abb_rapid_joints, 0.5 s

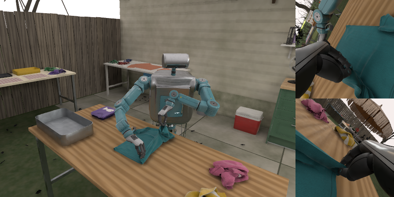R joints 66 34 -52 61 96 -42 -47, 688 -199 848, 25 27 -93, 64 67 37, 1, tips 16 41 123, 21 57 125, 4 57 125. L joints 83 10 -79 120 43 -90 48, 406 -67 926, 14 12 -98, -65 76 0, 0, tips 16 -43 122, 21 -57 125, 4 -55 124. Torso joints 245. Base. Camera 1657 -106 1576, -94 -6 -34, -7 100 2
T_ROB_R: MoveAbsJ [65.6,34.4,-51.9,61.3,96.3,-41.6,-46.9], vmax, fine, tool0;
T_ROB_R: g_MoveTo 0.9;
T_ROB_R: Set_thumb [15.5,40.7,123.0];
T_ROB_R: Set_index [21.0,56.5,124.7];
T_ROB_R: Set_middle [3.8,56.8,124.5];
T_ROB_L: MoveAbsJ [82.5,10.2,-79.2,120.2,42.6,-90.4,48.4], vmax, fine, tool0;
T_ROB_L: g_MoveTo 0.0;
T_ROB_L: Set_thumb [15.7,-42.8,121.9];
T_ROB_L: Set_index [21.1,-57.1,124.6];
T_ROB_L: Set_middle [3.9,-55.0,123.6];
Set_torso [244.5];
Set_base [0.0,0.0,0.0];

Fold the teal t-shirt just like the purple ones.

T_ROB_R: MoveAbsJ [58.8,34.2,-42.8,59.1,107.4,-43.1,-64.8], vmax, fine, tool0;
T_ROB_R: g_MoveTo 0.0;
T_ROB_R: Set_thumb [16.5,47.5,120.8];
T_ROB_R: Set_index [20.6,50.7,122.7];
T_ROB_R: Set_middle [4.0,54.0,123.3];
T_ROB_L: MoveAbsJ [79.4,6.1,-86.2,117.5,37.8,-81.1,39.6], vmax, fine, tool0;
T_ROB_L: Set_thumb [16.0,-46.8,120.6];
T_ROB_L: Set_index [20.8,-52.4,123.1];
T_ROB_L: Set_middle [4.0,-54.6,124.0];
Set_base [0.1,0.2,0.0];
